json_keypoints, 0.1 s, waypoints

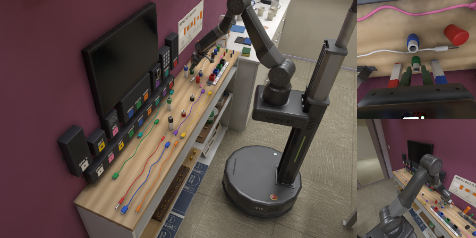R 607 -219 44, 42 -7 -91, 17 99 0, 25. Base. Camera 250 1438 1113, 19 -71 -67, -96 -26 0
{"arm": {"points": [556.6, -210.6, 153.1, 602.7, -241.6, 44.3, 610.5, -196.8, 44.4]}, "base": [0.0, 0.0, 0.000]}

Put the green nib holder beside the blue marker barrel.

{"arm": {"points": [555.8, -210.7, 156.7, 601.6, -241.3, 47.8, 609.0, -196.4, 47.7]}, "base": [-0.5, 0.4, 0.000]}
